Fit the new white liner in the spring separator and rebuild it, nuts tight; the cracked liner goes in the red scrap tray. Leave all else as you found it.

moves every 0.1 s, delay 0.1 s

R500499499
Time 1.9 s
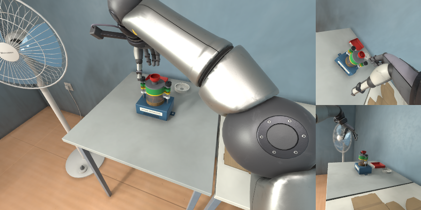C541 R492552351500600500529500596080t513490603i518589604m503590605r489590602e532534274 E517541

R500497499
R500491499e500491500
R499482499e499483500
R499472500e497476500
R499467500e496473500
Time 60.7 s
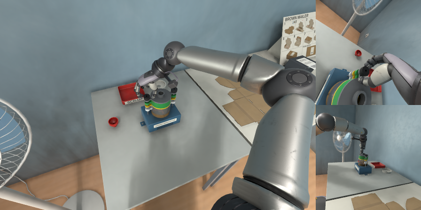C548 R490601351502600500401502514033t513517604i520562606m505562605r492534552e570550304 E478548

R499498499500550501500
R499499498501550501500e484459484
R499499499501550501500r500500501
R499499499501550501500
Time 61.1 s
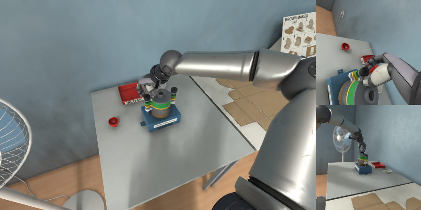C548 R490601351501600500424501564033t513516604i520562605m505562605r492534555e569539298 E478548

R499498500501550501500e462465490
R500499500501552501500
R500499500500557500500
R499499501501564500500e440480498
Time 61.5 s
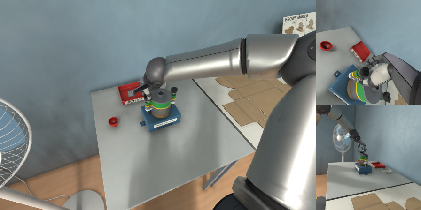C548 R490601351501600500469501595033t513516604i520562605m505562605r492534555e558527295 E478548

R499498500501570500500
R498499499501574500500
R499499499501575500500e436507508
R498499498501575500500
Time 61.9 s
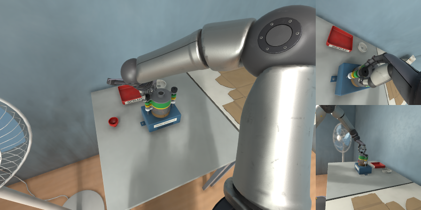C548 R491600352500600499541501591033t513516604i520562605m505562605r492534555e538522294 E478548

R498500498501575500500e449525515
R498500498501571499500
R498500498500552499500
R499499498
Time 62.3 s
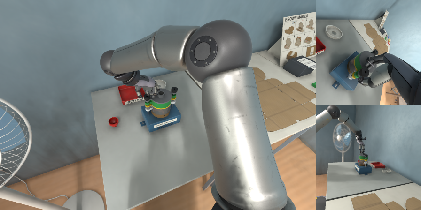C548 R491600352500600500595500531033t513516604i520562605m505562605r492534555e521528298 E478548

hold
hold
hold
hold
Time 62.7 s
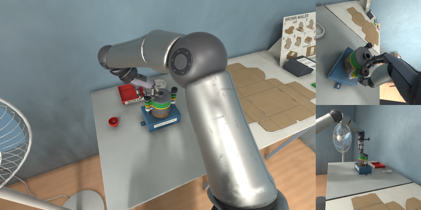C548 R490600351501600500600499506033t513516604i520562605m505562605r492534555e517532300 E478548

Rt500505500i500495500m500495500
hold
Ri500494500m500495500
Rt500504500i500494500m500494500
Rt500504500i500494500m500494500
